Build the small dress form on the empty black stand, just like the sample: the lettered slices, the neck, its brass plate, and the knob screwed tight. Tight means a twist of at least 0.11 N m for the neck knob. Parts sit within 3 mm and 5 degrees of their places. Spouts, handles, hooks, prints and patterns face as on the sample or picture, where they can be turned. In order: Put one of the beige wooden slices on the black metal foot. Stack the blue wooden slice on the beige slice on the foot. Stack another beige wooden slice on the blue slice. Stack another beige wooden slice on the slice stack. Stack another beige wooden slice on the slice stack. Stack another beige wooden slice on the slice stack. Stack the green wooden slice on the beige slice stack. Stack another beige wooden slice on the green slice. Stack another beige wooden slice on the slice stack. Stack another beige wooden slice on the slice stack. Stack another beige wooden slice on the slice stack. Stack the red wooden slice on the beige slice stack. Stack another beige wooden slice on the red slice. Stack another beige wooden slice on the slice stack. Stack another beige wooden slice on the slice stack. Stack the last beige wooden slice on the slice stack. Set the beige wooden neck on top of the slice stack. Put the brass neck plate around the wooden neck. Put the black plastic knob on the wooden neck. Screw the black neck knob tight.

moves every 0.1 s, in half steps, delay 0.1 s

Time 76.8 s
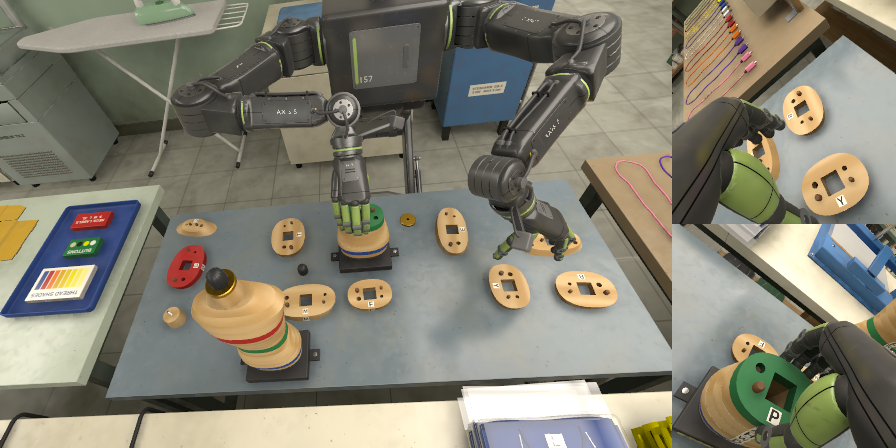C552 R497644365503600498502498400065t515507624i520586625m504586625r487584621l472583610e419591400 L576647335500600500400500505093t515507624i521399626m504399625r487399622l472399604e597579393

Rt502533495r501496500
R499516504t502524498i500488500m500493500r501497500
R499506504t500508500i500496500m500498500r500499500
R499498502500500500500t500499500i500501500m500501500r500501500l500501500
R500496503t500497500i500503500m500503500r500503500l500504500
Rt500496500i500505500m500505500r500505500l500503500
Rt500489500i500511500m500511500r500512500l500512497
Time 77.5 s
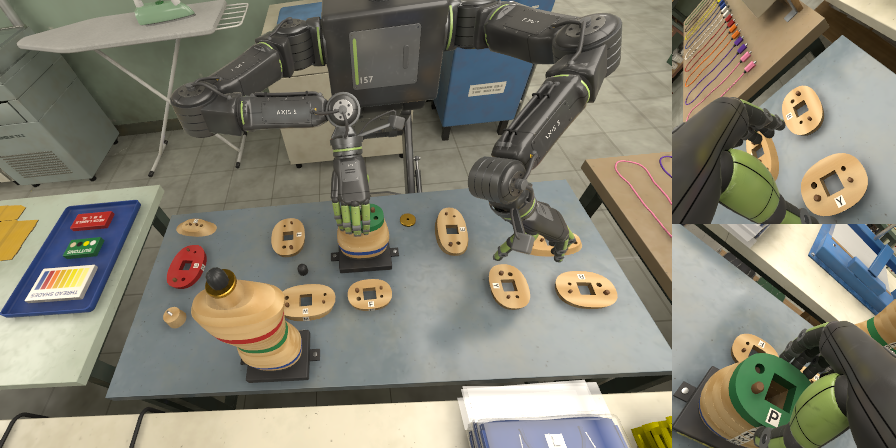C552 R497643365503600498502498400071t515503624i521589625m503589625r487586621l472586610e419591400 L576648334500600500400500505093t515507624i521399626m504399625r487399622l472399604e597579393

Rt500492500i500507500m501507500
Rt500497500l500508497
R499494502t500502500
R500476500l500502499
R498452499e500470503
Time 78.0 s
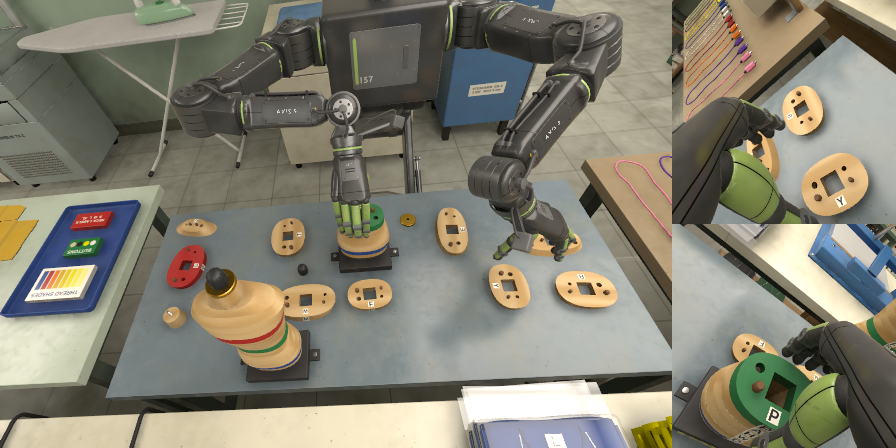C552 R497643365503600498502498400085t515497624i521597625m504597625r487597621l472596607e419590400 L576648335500600500400500505093t515507624i521399626m504399625r487399622l472399604e597579393

R496426488500504500500e502454504
R493410471500510500500
R489428446501526498500
R484456425503542500500
R483484423503552500500
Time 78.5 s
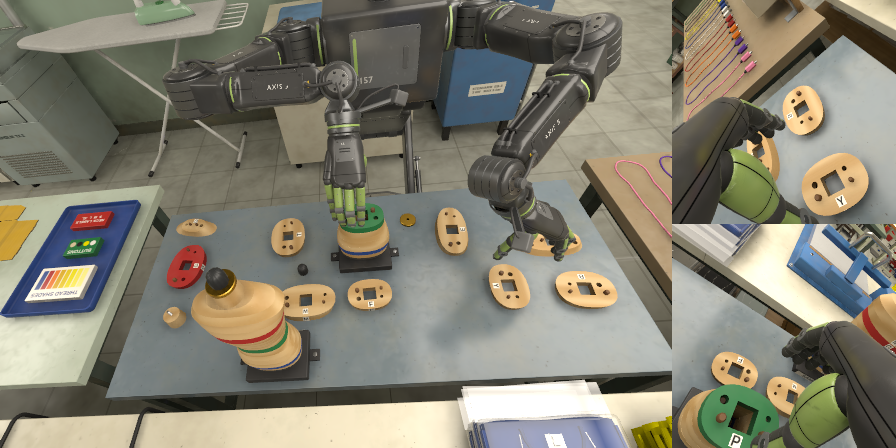C552 R495624356504600498487499401085t515497624i521597625m504597625r487597621l472595607e423581399 L576647335500600500400500505093t515507624i521399626m504399625r487399622l472399604e597579393

R484502428500554500500
R485522438500556500500e553506473
R487536449502556501500e554512474
R489548463502556501500e553524476
R493558475500556500500e551530479
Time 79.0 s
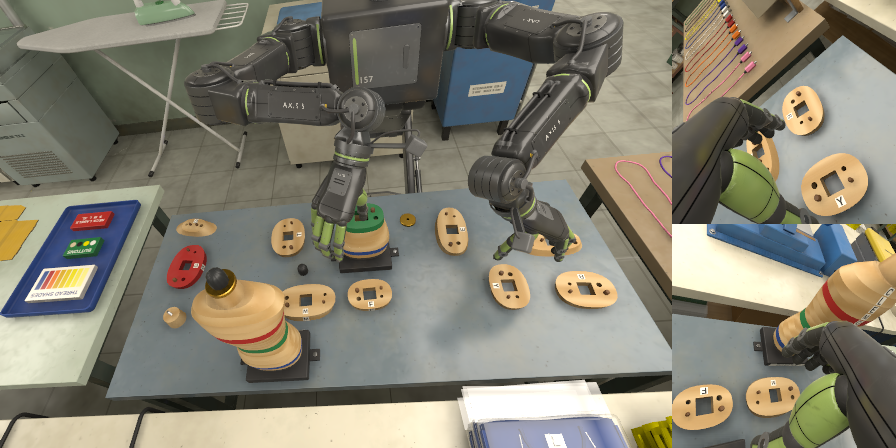C552 R491629338503600499440501420085t515497624i521597625m504597625r487597621l472595607e437583392 L576648335500600500400500505093t515507624i521399626m504399625r487399622l472399604e597579393

R496562485501556498500
R499566494503554500500e552530485
R500570500502554501500e555524487
R499572502502554501500
R499576504502552501500
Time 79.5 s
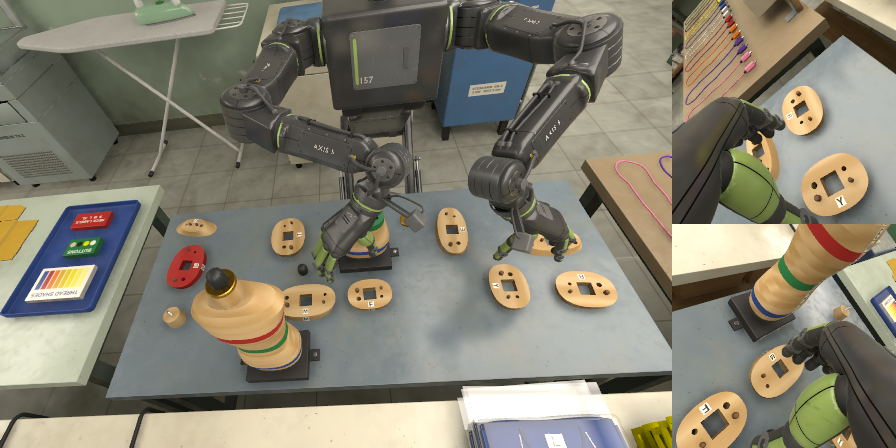C552 R490648334503600500408503462085t515497624i521597625m504597625r487597621l472595607e451592387 L576647335500600500400500505093t515507624i521399626m504399625r487399622l472399604e597579393

R499578504502548501500
R498564503500536500500
R498546503500522500500
R498524503500510500500
hold
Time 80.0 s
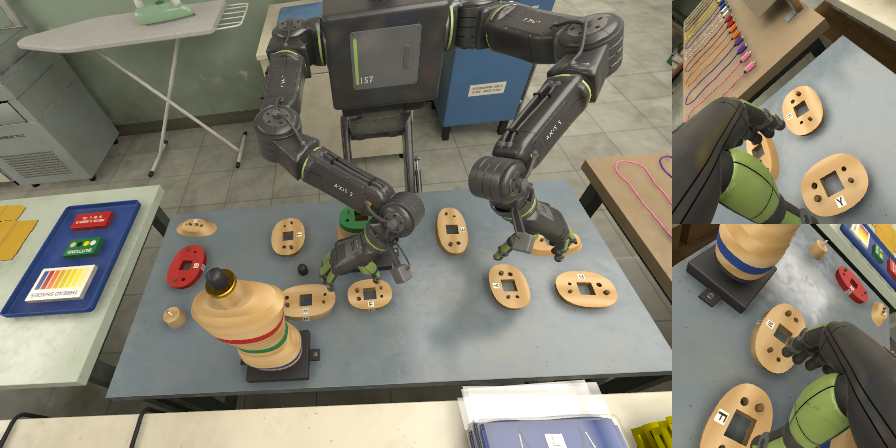C552 R490665335503600500400503495085t515497624i521597625m504597625r487597621l472595607e460603387 L576648335500600500400500505093t515507624i521399626m504399625r487399622l472399604e597579393

R499498502
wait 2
Rt500499500i501501500r500498500
Rt500496500i502504500m500503500r500483498l501494502
Rt500493499i502507499m501506500r501454482l504466501
Rt500493499i502507499m502508500r503448458l507446480
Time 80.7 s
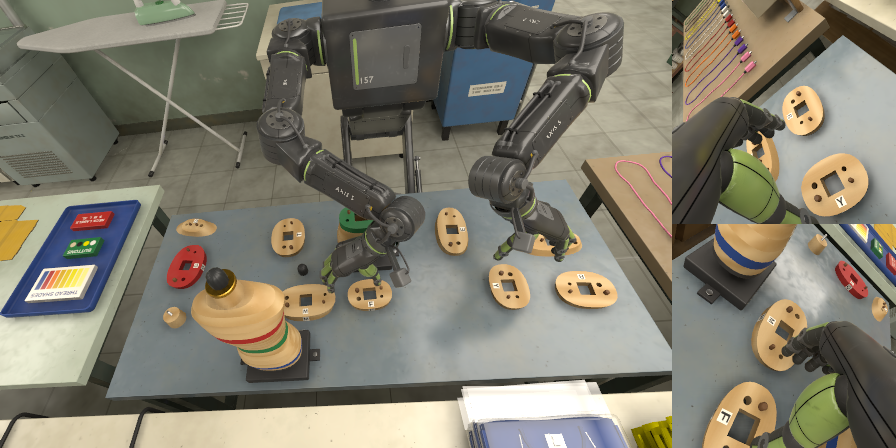C552 R490665335503600500400503496088t515495624i522599625m504598625r487591621l473593608e460603387 L576648335500600500400500505093t515507624i521399626m504399625r487399622l472399604e597579393

Rt500495499m502506500r503466454l505455455
Rr502489468l502482456
Rl499500474
Rm500501500l500501494
Rt500510501i500495501m500494500r500501496l501500496
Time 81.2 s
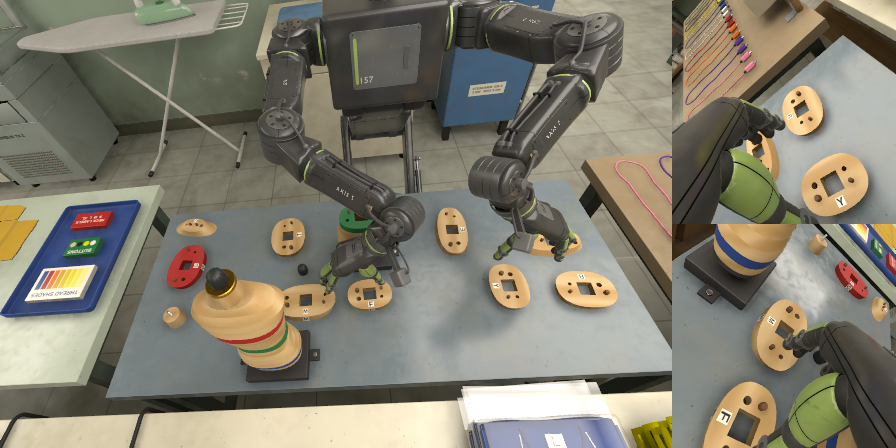C552 R490665335503600500400503496096t515488623i523606624m506606625r490540570l478539562e460603387 L576648335500600500400500505093t515507624i521399626m504399625r487399622l472399604e597579393

Rt500516501i500488501m500488500
Rt500515501i500487501m500488500
R499500502t500512500i500489500m500488500r500500499
Rt500514500i500489500m500488500
R500502503t500507500i500490500m500488500
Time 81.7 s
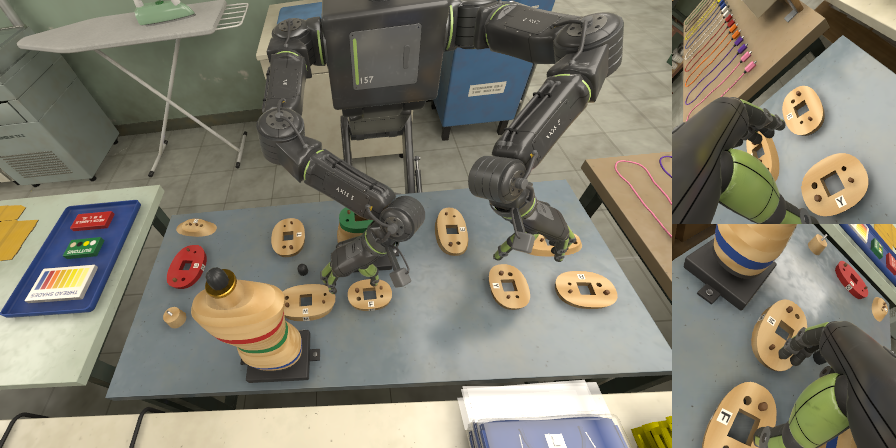C552 R490666334503600500400503496068t515507624i523589626m506590625r490540566l479539559e460603387 L576648335500600500400500505093t515507624i521399626m504399625r487399622l472399604e597579393

Rt500506500i500490500m500489500
Rt500503500i500496500m500495500
R498500503t500499500i500500499m500499500
Rt501507499i500496499m500496499r500500499
R499500502t500502500i500498500m500499500r499500500
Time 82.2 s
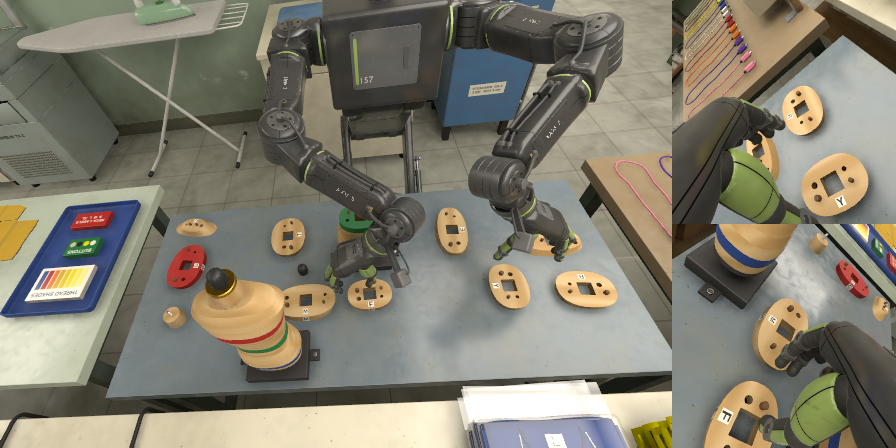C552 R490666335503600500400503496050t515514624i523580625m506579625r490540566l479539559e460604387 L576648335500600500400500505093t515507624i521399626m504399625r487399622l472399604e597579393

R499500502t500508499i500496500m500496499r500500499
Rt500498500i500500501m500501500r500500501
R499500502
R499500502i500501500
R500500503
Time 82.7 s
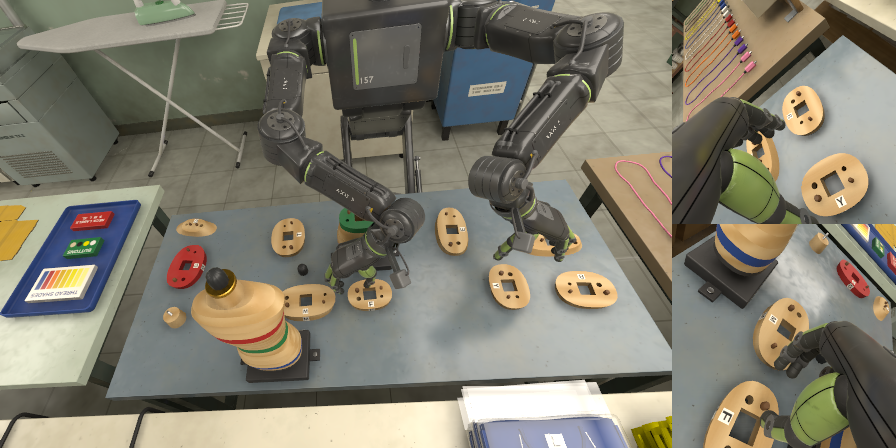C552 R490667334503600500400503496045t515517624i523577626m506577625r490540566l479539559e460604387 L576648335500600500400500505093t515507624i521399626m504399625r487399622l472399604e597579393

R500502503
R502510501
R504520501500498500500
R504536501
R502546501500498500500e517520504
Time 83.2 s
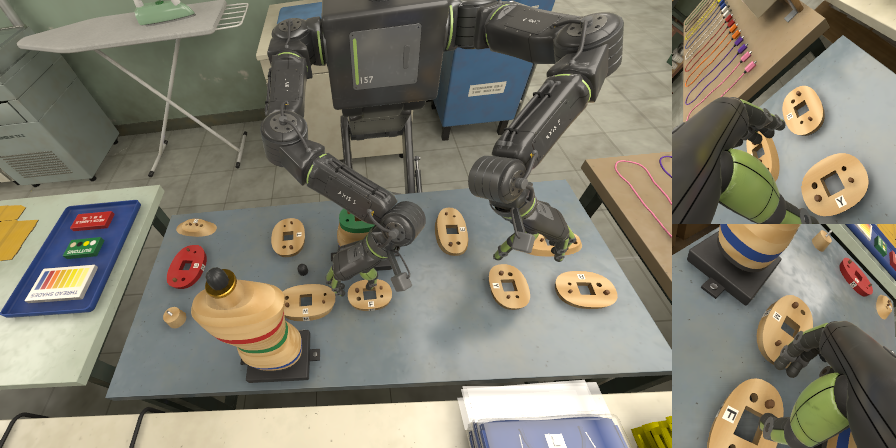C552 R491671334503600500400503495046t515516624i523577625m506577625r490540567l479539559e462607388 L576648335500600500400500505093t515507624i521399626m504399625r487399622l472399604e597579393

R499542502
R499532504
R499516504
R499504502498500499500
hold
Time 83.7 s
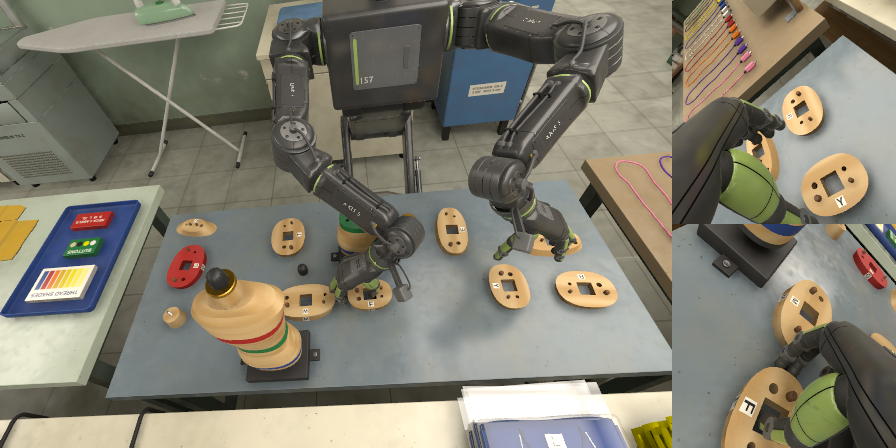C552 R491680334503600501400503494046t515516624i523577625m506577625r490540567l479539559e464610388 L576648335500600500400500505093t515507624i521399626m504399625r487399622l472399604e597579393

hold
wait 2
R498496503
R496496502
hold
hold
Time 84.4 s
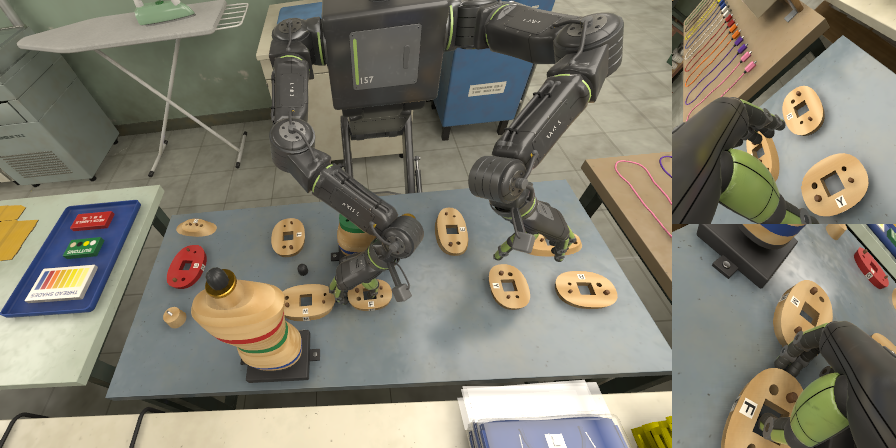C552 R491680334504600500400504494046t515516624i523577625m506577625r490540567l479539559e463610388 L576648335500600500400500505093t515507624i521399626m504399625r487399622l472399604e597579393

hold
Rt500512500i500488500m500489500
hold
Rt500504500i500496500m500496500r500500499
Rt501509498i500498499m500498499
Rt502522494i499491497m500492497r500500497l500500498
Rt503533488i498484495m499485494r500500497
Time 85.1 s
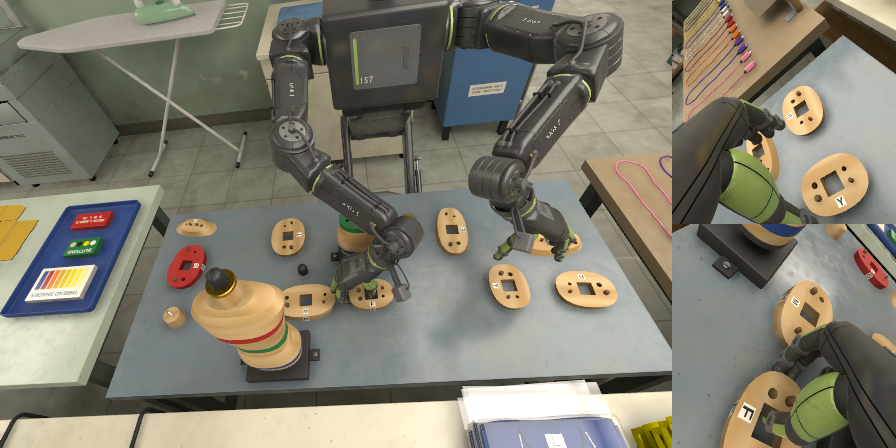C552 R491680334504600500400504494031t515524624i524570625m506571625r490540566l479539559e464610388 L576648335500600500400500505093t515507624i521399626m504399625r487399622l472399604e597579393

R499484502r500500497l501500497
R499462502t503533488i498482495m499483494r500500497
R499432502t503532488r500500497l501501498
R499402502r500500497l500500498
R499380502e487434494
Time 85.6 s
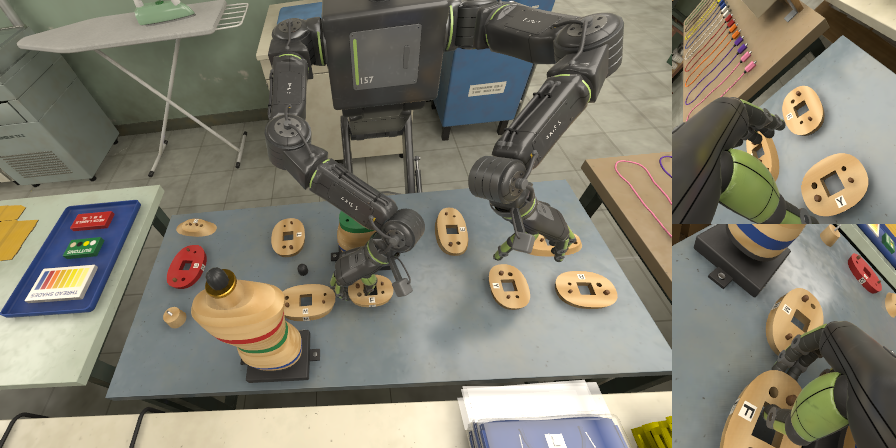C552 R491669334504600500400504494028t515526624i524568625m506569625r490540561l479540555e460603387 L576648335500600500400500505093t515507624i521399626m504399625r487399622l472399604e597579393

R499372502t503532488i498484495m500485494r500501497l500500498e495414497 Le495502497
R499378502500494500500e496402502
R500392503500484500500t503530489m500486495r500501498l500501498e493412507
R501414506500470500500i498485496r500501498e485424511
R503442507500454500500l500501499e472442512
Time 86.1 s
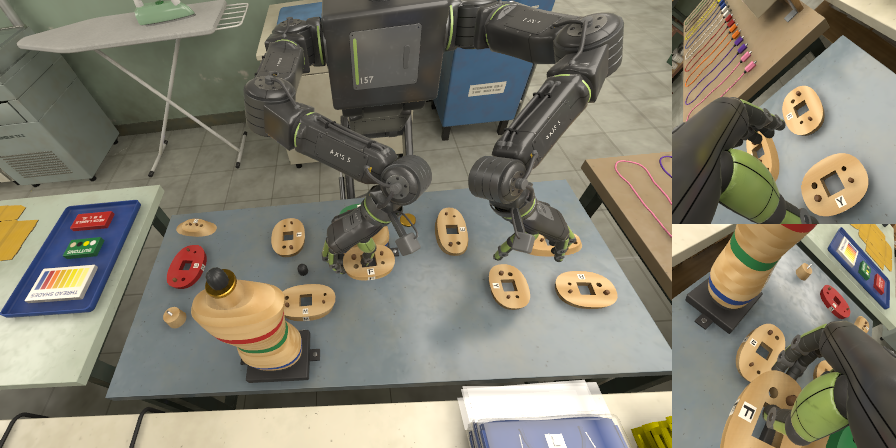C552 R491638334504600500401504485029t515525624i524568625m507569625r490541558l479540552e457579388 L577648335500600500400500505093t515507624i521399626m504399625r487399622l472399604e597579393

R501462508499444502500t503529490r499501499l500501499e459462513
R503468509499442502500r499501499l500501499e454472514
R505474511500442500500e454478514
R506474512498442499500e453480516
R507476515497442500500
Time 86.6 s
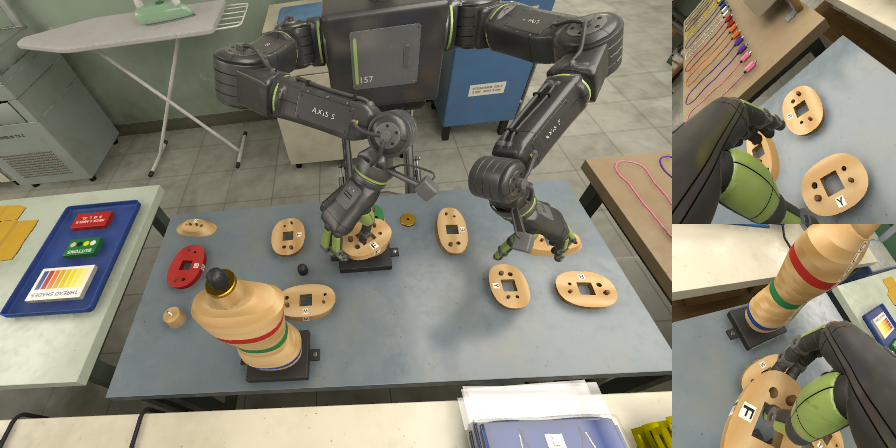C552 R493629337502600501422502437029t515525624i524569625m507569625r490542556l478541551e445571392 L576648335500600500400500505093t515507624i521399626m504399625r487399622l472399604e597579393

R507480515499442502500
R507482515500442500500t503528490i498486496m499487495r500501500
R509484516500440500500
R509486518500440500500
R509488518500442500500
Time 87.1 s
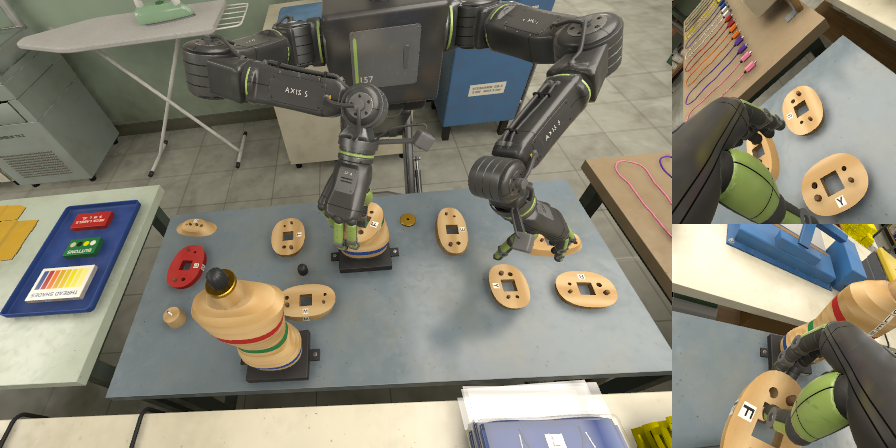C552 R495625340501600500462501407029t515525624i523569625m506569625r490543556l478541551e434570396 L576648335500600500400500505093t515507624i521399626m504399625r487399622l472399604e597579393

R508492520502442501500
R510494521500442503500
R511496520500442500500
R511496520500442500500
R510496521502440501500
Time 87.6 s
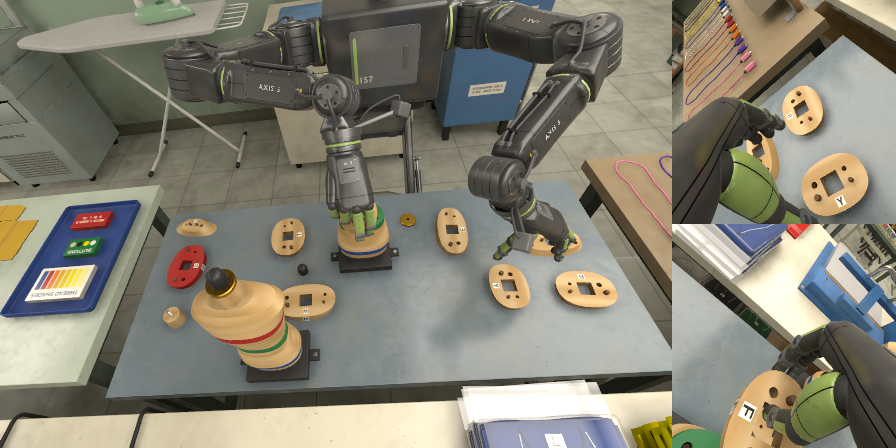C552 R498623346500600500523500403029t515525624i523569625m506569625r490543556l478541551e421574401 L576648335500600500400500505093t515507624i521399626m504399625r487399622l472399604e597579393

R511498522502440501500
R512498521502442501500e487514505
R512500521502440501500e491514503
R511500522502440501500
R513500524502440501500
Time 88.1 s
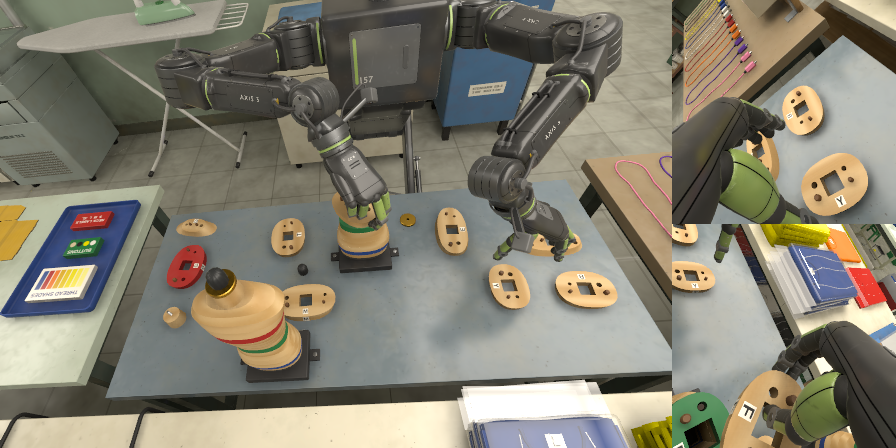C552 R501623351498600500567501426029t515525624i523569625m506569625r490543556l478541551e417578403 L576648335500600500400500505093t515507624i521399626m504399625r487399622l472399604e597579393

R513500526502440501500
R513502526502440501500
R515504527502442501500
R517506529502442501500
R514510525502450501500
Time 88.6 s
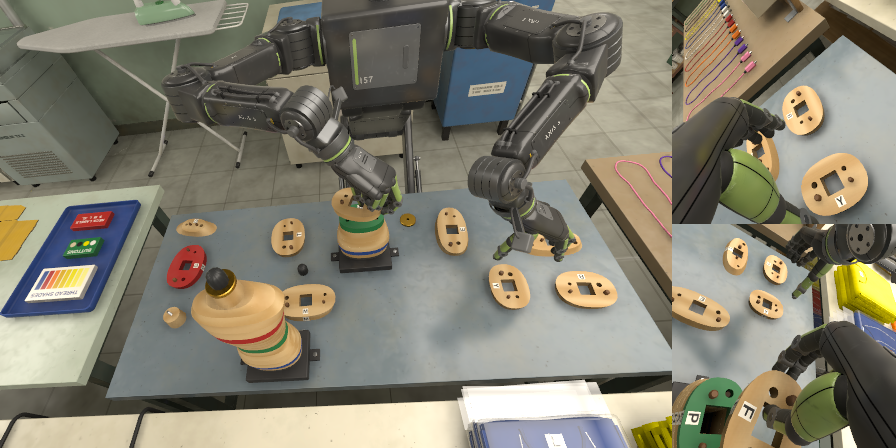C552 R505624358497600500597503478029t515525624i523569625m506569625r490543556l478541551e420586400 L576648335500600500400500505093t515507624i521399626m504399625r487399622l472399604e597579393

R509514516502464501500
R504512508502478501500e513506492
hold
R499498502500498500500
hold
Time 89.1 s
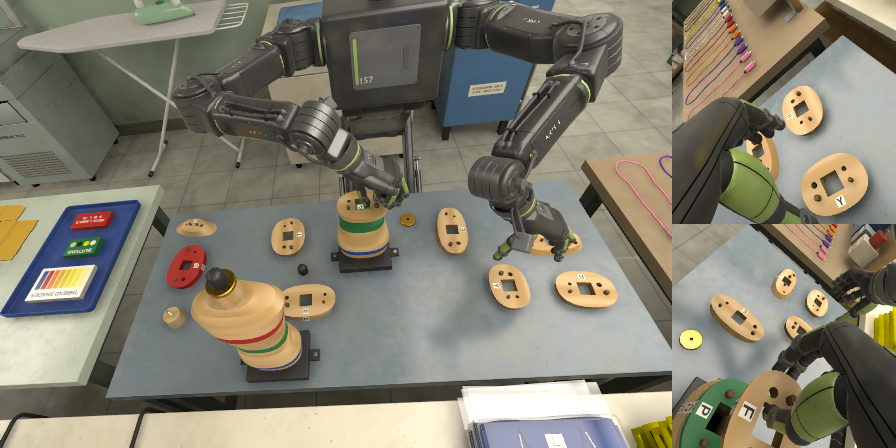C552 R506626360497600500600503502029t515525624i523569625m506569625r490543556l478541551e422587398 L576648335500600500400500505093t515507624i521399626m504399625r487399622l472399604e597579393

hold
R498504510499500502500
R496514519
R496524527497500500500
R497530529
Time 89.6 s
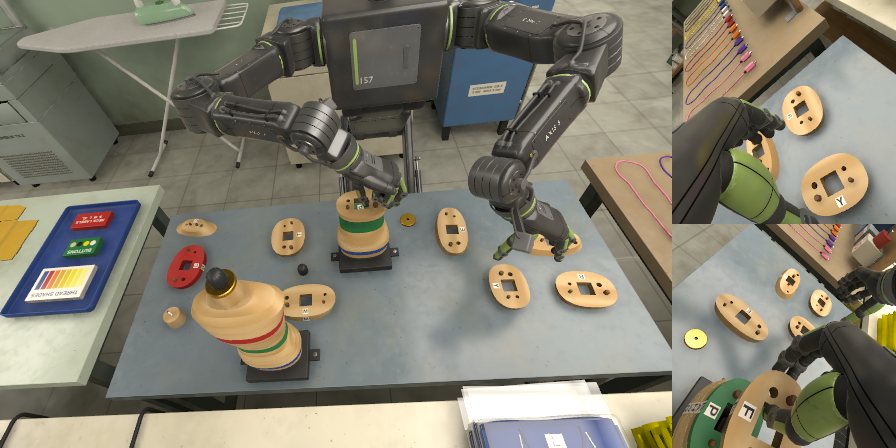C552 R505630363496600499600504502029t515525624i523569625m506569625r490543556l478541551e420589399 L576648335500600500400500505093t515507624i521399626m504399625r487399622l472399604e597579393

R497528522
R498524513500498500500
R501518506
R500514503
R499512502
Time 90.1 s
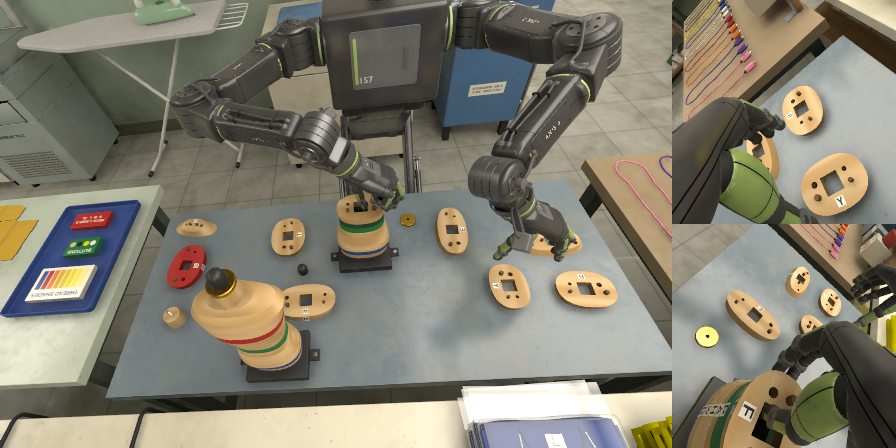C552 R505636366496600499600504503029t515525624i523569625m506569625r490543556l478541551e418592400 L576648335500600500400500505093t515507624i521399626m504399625r487399622l472399604e597579393

R499512502
R499512502
R499514502
R499512502
Rt503529489i498484495m500484494
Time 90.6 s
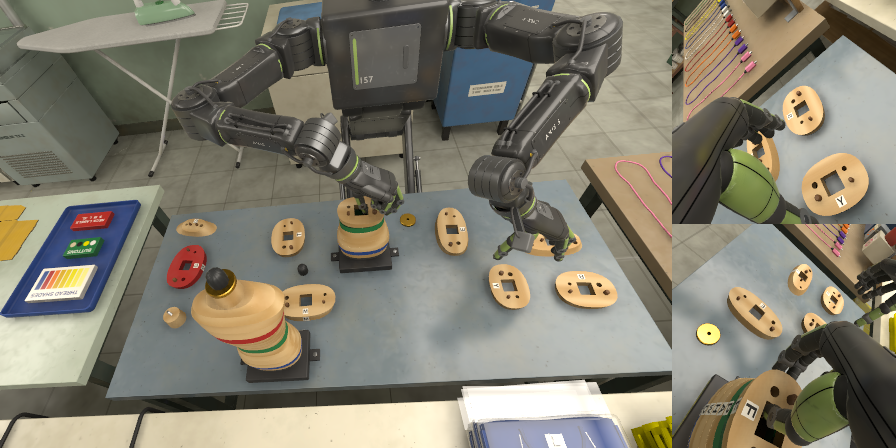C552 R505639366496600499600504503029t515526624i523569625m506570625r490543556l478541551e418594400 L576647335500600500400500505093t515507624i521399626m504399625r487399622l472399604e597579393

hold
Rt503531489i498483495
Rt502524493i499487497m499487496
R499500502t501508498i500496499m500496499
R499496502t500499500i500501500m500501500
R499496502t500497500i499503500m500503500
R498496503t500495500i499504500m500504500
Rt500491500i500507500m500507500r500498503l500500503
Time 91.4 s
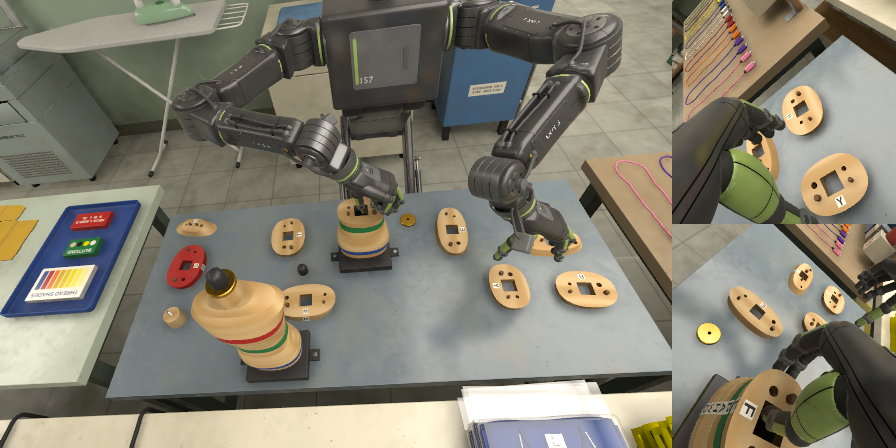C552 R505639366496600499600504503036t515523624i523573626m507574625r490543556l478541551e418594400 L576648335500600500400500505093t515507624i521399626m504399625r487399622l472399604e597579393

Rt500493501r500498506l500499503
Ri501502500m500502500r500498506l501498506
R502494501t500499500m500499500r500500502l501499504
R502482501r500500502l500500503
R502470501r500500502l500500502
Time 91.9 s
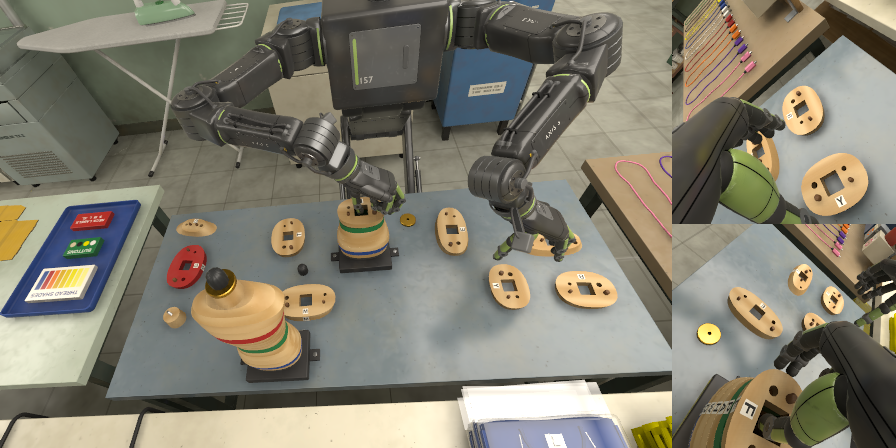C552 R505637366496600499600504503046t515516624i524577626m507578625r490541562l478540557e418593400 L576648335500600500400500505093t515507624i521399626m504399625r487399622l472399604e597579393

R499464502e503476500
R499466502r500500502e503476500
R500478503r500500502l501500501e504490498
hold
hold
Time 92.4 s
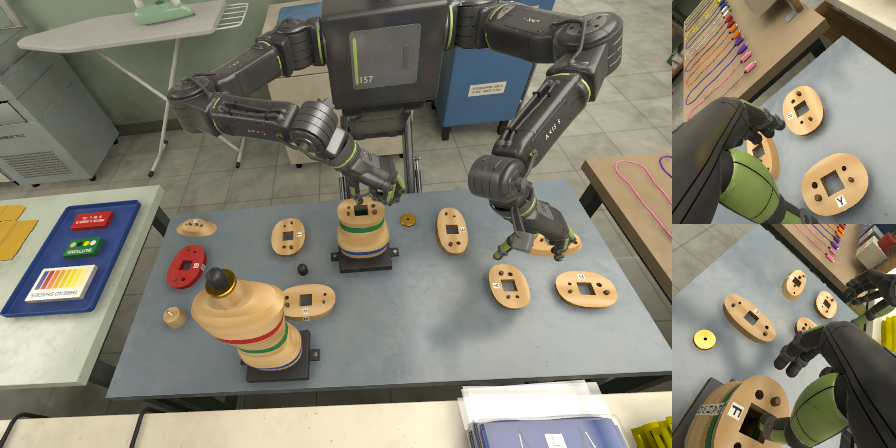C552 R505631366496600499600504503046t515516624i524577626m507577625r490541565l479539559e418589400 L576647335500600500400500505093t515507624i521399626m504399625r487399622l472399604e597579393

hold
hold
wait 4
R499498502498510499500t500503500i500498500m500498500
R496498502498522499500t501514498i499493499m499493498r500500499l500500499
R492496501498536499500t500505500i499497500m500497500r500499500l500499500
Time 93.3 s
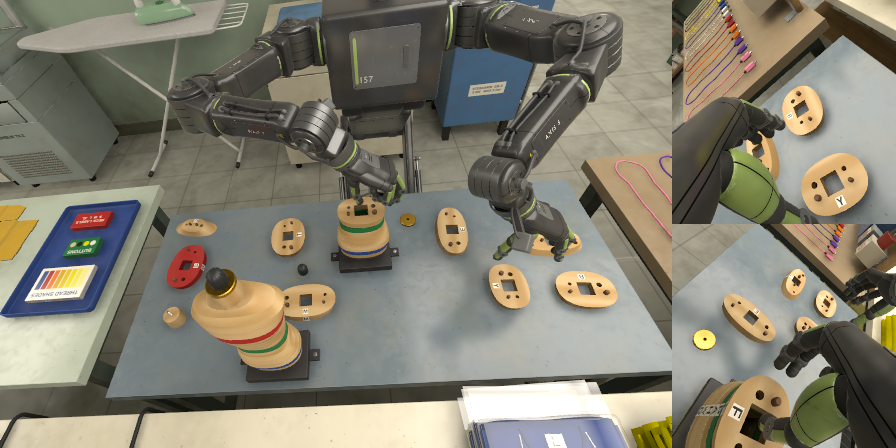C552 R505631366496600499600504498043t515518624i524576626m507576625r490541566l479540559e417589401 L576648335500600500400500505093t515507624i521399626m504399625r487399622l472399604e597579393

R492494501498546499500t501514497i499492498m500492498r500500498l500500499
R492494501497552498500t499495501i500501500m500501501r500500501l500500501
R493494500497556498500
R493494500498556499500e489476512
R494496501498556499500
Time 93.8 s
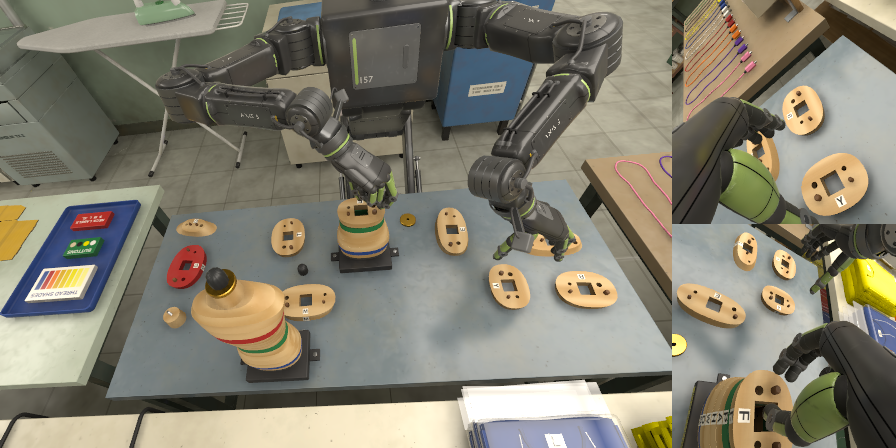C552 R502630366498600499589502454036t515522624i523573625m506573625r490540566l479539560e412584406 L576647335500600500400500505093t515507624i521399626m504399625r487399622l472399604e597579393

R494496501498556499500
R493494503500556497500
R493494503500556497500e513480495
R494494501498556499500
R496494502498558499500
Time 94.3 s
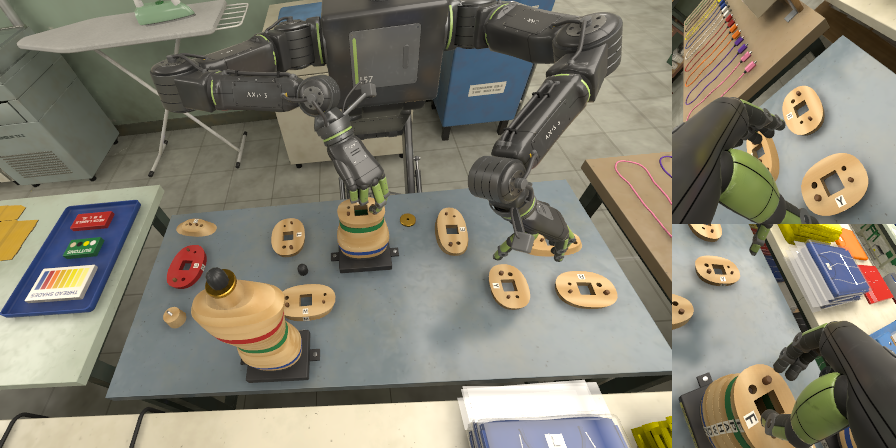C552 R500630366499600500554500416038t514520624i523573625m506573625r490540566l479539560e414579405 L576648335500600500400500505093t515507624i521399626m504399625r487399622l472399604e597579393

R493496503500558497500
R493496503500554497500
R492498501500550500500e531482483
R489506502500534500500
R488516504500518500500
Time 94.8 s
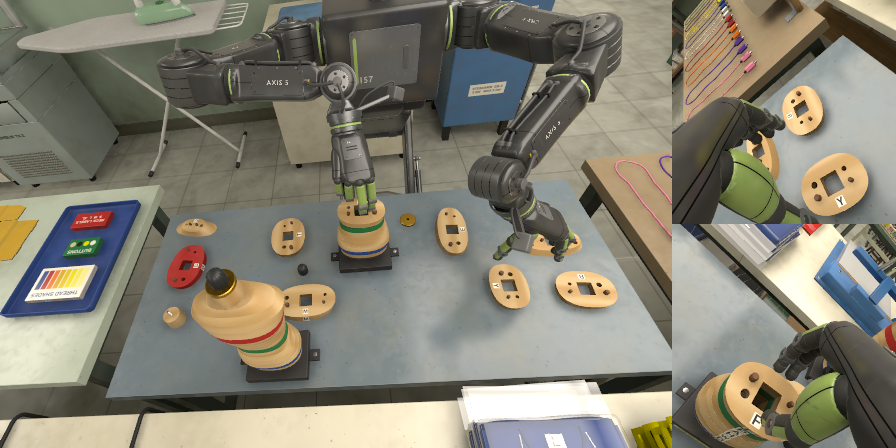C552 R498630366500600500510500401038t514520624i523573625m506573625r490540566l479539560e420576402 L576648335500600500400500505093t515507624i521399626m504399625r487399622l472399604e597579393

R491518503
R496514502
R499512502
R500514503
R500514503
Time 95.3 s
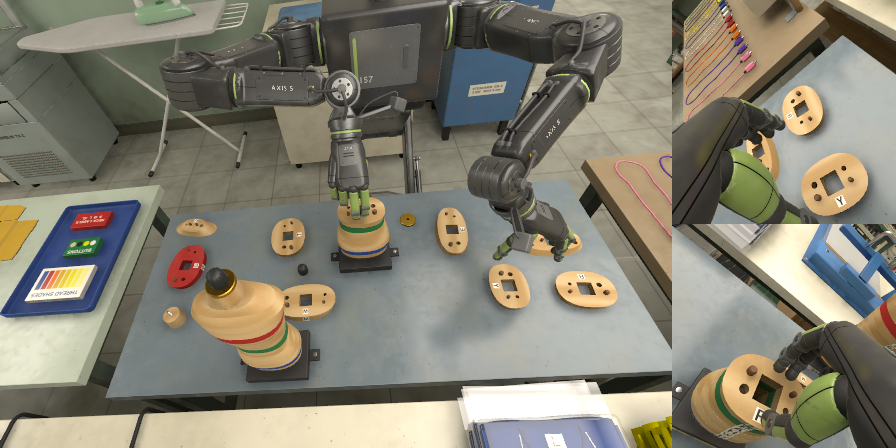C552 R496634366500600500502500400038t514520624i523573625m506573625r490540566l479539560e420578401 L576648335500600500400500505093t515507624i521399626m504399625r487399622l472399604e597579393

R500514503
R500516503
R500520503
Rt502501500
hold
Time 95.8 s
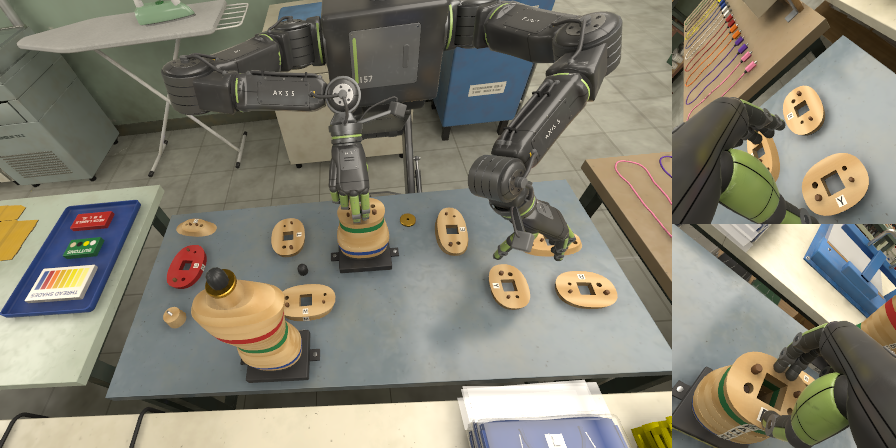C552 R496636366500600499502499400039t514520624i523573625m506573625r490540566l479539560e420579401 L576647335500600500400500505093t515507624i521399626m504399625r487399622l472399604e597579393

Ri501500500
R500516503t503501501i501501501
Rm501501500
hold
Rt503495501i501508500m500507500 L500502500
R500508503500500500500t504481500i501523499m500518500 L502514501
R498496503t505469499i501538497m500528500 L503532500
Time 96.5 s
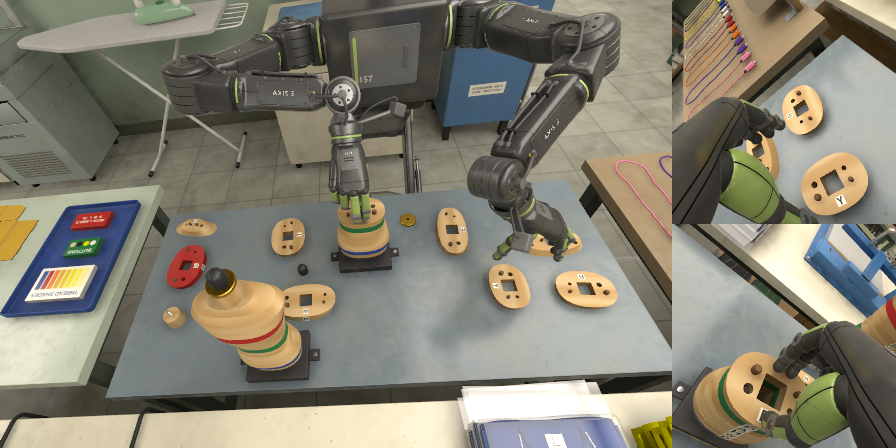C552 R496636366501600500502500400049t515517625i524581626m507581625r490540566l479539560e420579401 L576649335500600500400500505093t515507624i521399626m504399625r487399622l472399604e597580393

R498478503t505460494i500535494m500527499 L503554500e491526491
R495460504t500480496i499510498m499519499 L502564501500500500500e489530492
R472448509500498500500t497497499m500506500 L502556504
R441448515500494500500t497505502 L501540506
R413470517500490500500i500501500m500498501e416502571 L499518504
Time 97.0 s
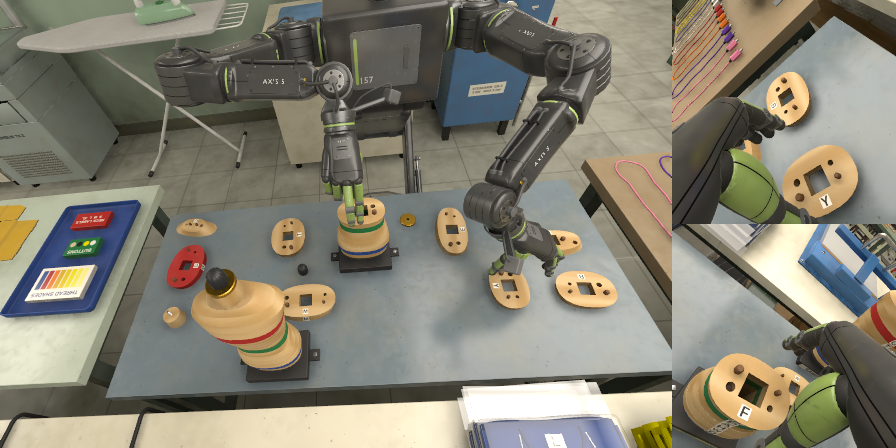C552 R490627367500600500504500400096t516485622i524604625m507608625r490540566l479539560e413576407 L577664335500600500400500505093t515507624i521399626m504399625r487399622l472399604e595587392

R396500520500484500500m500499500e405522590
R396530520500480500500i500502499
R407550518502480501500
R434572515500482503500 L502500501
R462584510500484503500
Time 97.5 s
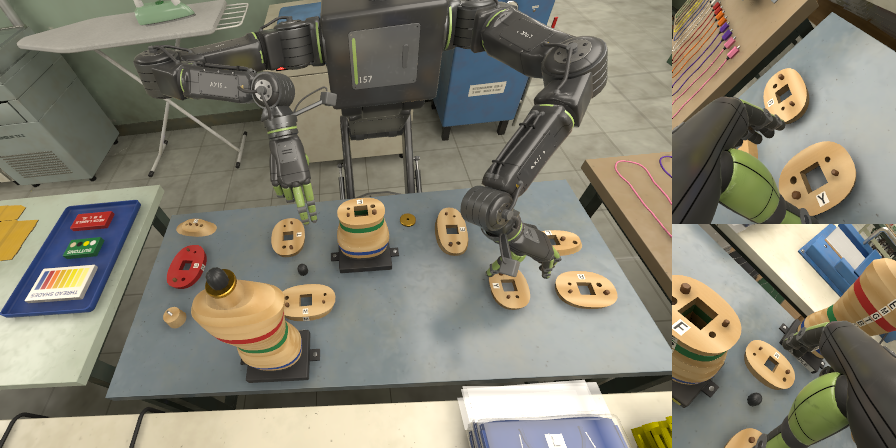C552 R465636372500600500521500402096t515487623i524606624m506607625r490540566l479539560e392586431 L577664335500600500400500505093t515507624i521399626m504399625r487399622l472399604e595588391

R484572506502488501500
R496548502500494500500
R502524501
hold
hold
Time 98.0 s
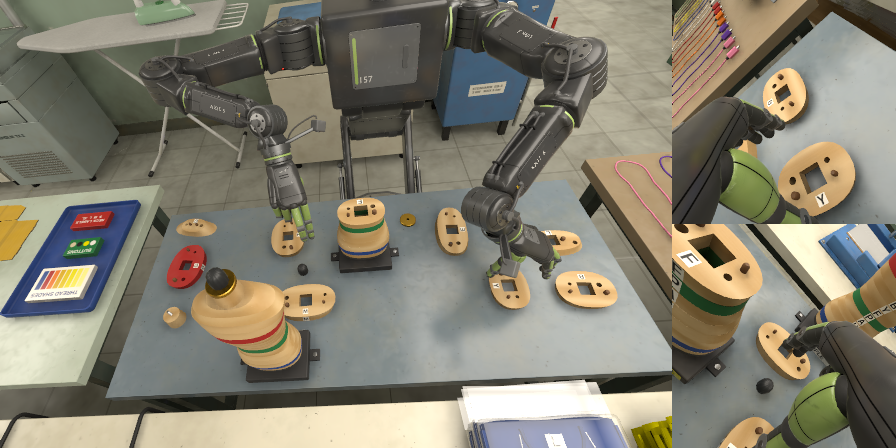C552 R463648372500600500527500404096t516487623i524606624m506607625r490540566l479539560e390591434 L577665335500600500400500505093t515507624i521399626m504399625r487399622l472399604e595588391

hold
hold
L502498501
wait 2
R503498500 L503518507
L505540511500498500500
L506556512
L504560508
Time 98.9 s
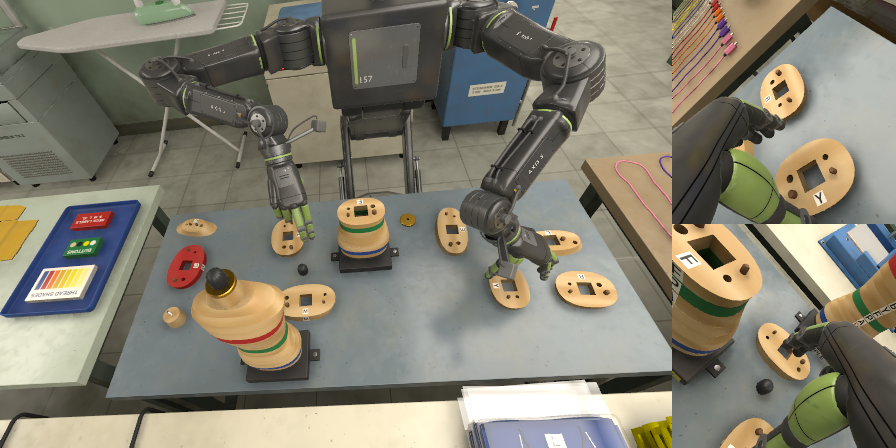C552 R463648372500600500526500404096t516487623i524606624m506607625r490540566l479539560e390591433 L577671336500600500400500504093t515507624i521399626m504399625r487399622l472399604e595592391

R502496504 L502552504
L500538503
L502520501
hold
hold
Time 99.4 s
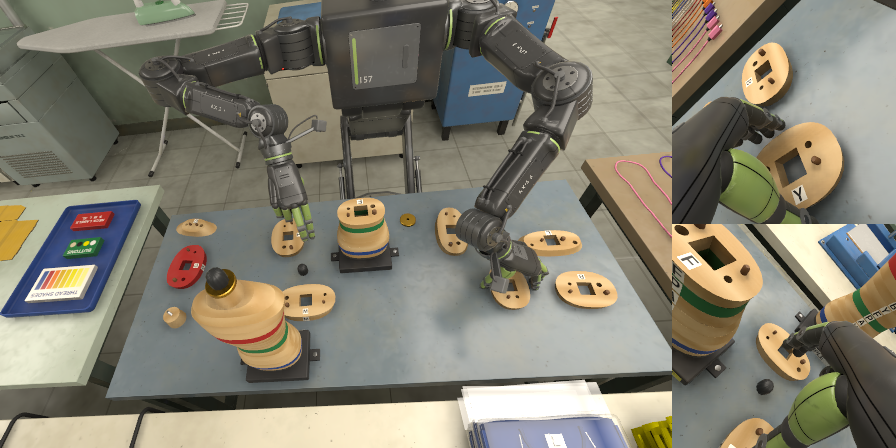C552 R463648372500600500526500404096t516487623i524606624m506607625r490540566l479539560e390591433 L578681336500600500400500504093t515507624i521399626m504399625r487399622l472399604e593598391

hold
Lt500487500i500509500m500512500r501511500l501509504
hold
Lt500489500i500508499m500512500r500511500l500510504
R502498501 Lt500496501i500498500m500501500r500502500l500502501
Lt500481501i500505502m500504500
